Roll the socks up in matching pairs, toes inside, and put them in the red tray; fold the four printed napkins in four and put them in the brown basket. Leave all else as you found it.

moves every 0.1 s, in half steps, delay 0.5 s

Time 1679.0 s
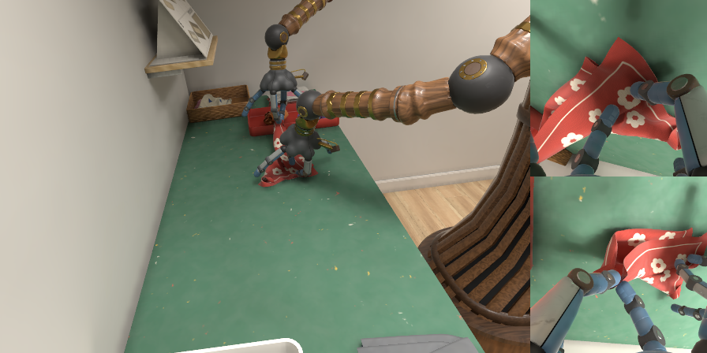C531 R499627555495599487465486407000t500490679i641500660m499509676r360500660e583513616 L508651513481589541536545418028t500535678i639500661m500488679r360500660e597561418

hold
hold
hold
hold
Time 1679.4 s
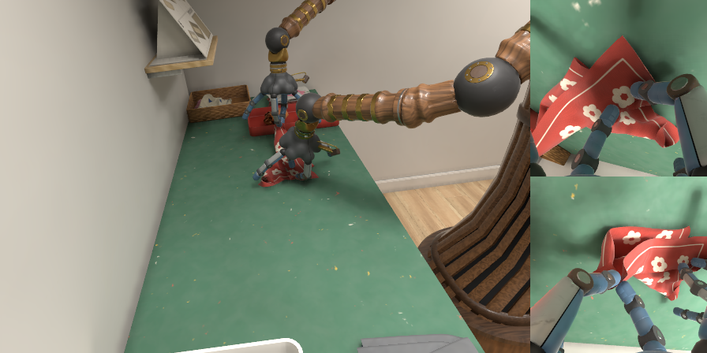C531 R499628553495599487465486407000t500490679i641500660m499509676r360500660e583514615 L507651509482589541535545418028t500535678i639500661m500488679r360500660e598561415

hold
hold
hold
hold
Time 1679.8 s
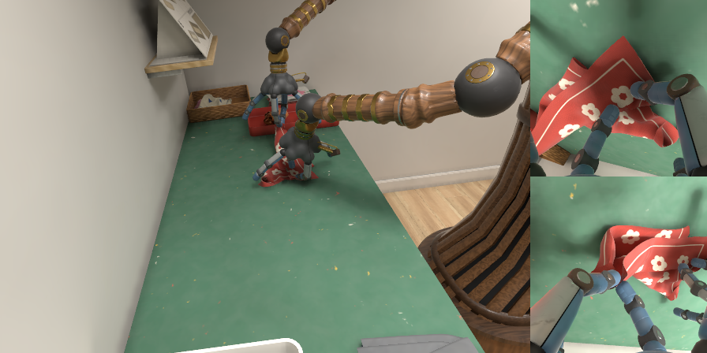C531 R500628553495599487465486407000t500490679i641500660m499509676r360500660e583514615 L507651509482589541535545418028t500535678i639500661m500488679r360500660e598561415

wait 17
L502488500498502500500
L504478500496500498500
L504472502494500496500e480478507
L504474502494500496500e480476507
L504482500
hold
hold
